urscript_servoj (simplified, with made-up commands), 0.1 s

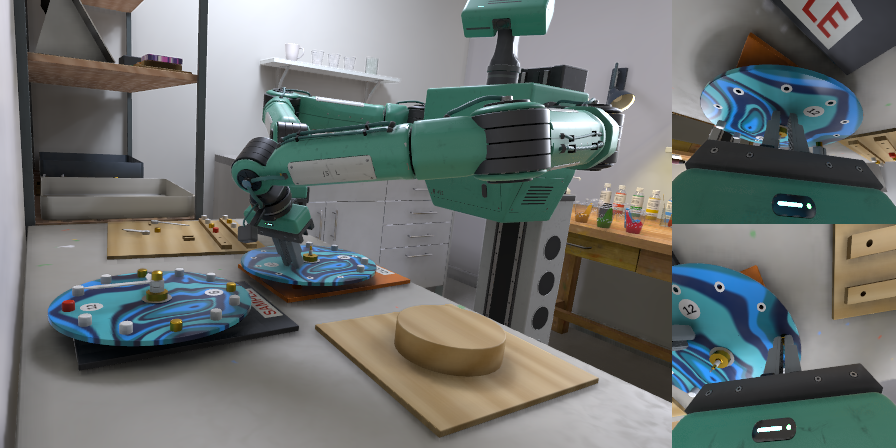R joints 94 30 -103 104 -89 78 -102, 548 -95 59, 0 0 -100, -8 -100 0, 4. L joints 87 21 -99 73 122 -86 77, 594 46 52, -46 -26 -85, 50 -87 0, 13. Torso joints 560. Base. Camera 962 800 292, -51 -84 -19, -86 50 8
right: servoj([1.6432, 0.5323, -1.7994, 1.8184, -1.5588, 1.3671, -1.7814])
right: rq_move(246)
left: servoj([1.5140, 0.3662, -1.7235, 1.2675, 2.1247, -1.4927, 1.3526])
left: rq_move(226)
set_torso([0.560])
set_base([0.000, 0.000, 0.0000])

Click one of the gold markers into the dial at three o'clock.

right: servoj([1.6266, 0.5297, -1.8083, 1.8078, -1.5670, 1.3527, -1.7884])
right: rq_move(239)
left: servoj([1.5075, 0.3636, -1.7267, 1.2626, 2.1231, -1.4914, 1.3488])
set_torso([0.557])
set_base([0.000, 0.000, 0.0005])
